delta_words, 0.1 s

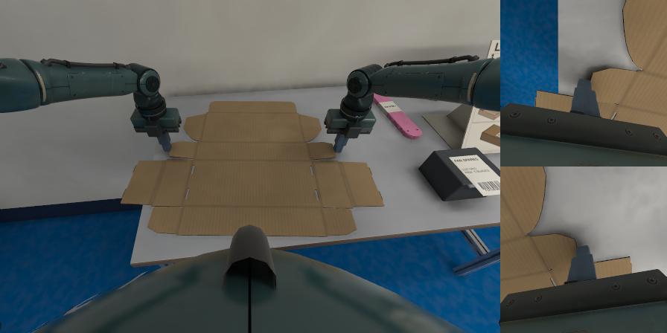R 256 473 468, 0 100 0, 100 0 -2, 0. L -243 474 474, -1 100 0, 100 1 1, 0. Base. Head 0 50. Camera 498, 0 77 64, 100 0 0

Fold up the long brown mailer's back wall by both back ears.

R left 21 up 27 near 1 tipleft 1 open 1 L right 21 up 27 tipright 1 B500500500
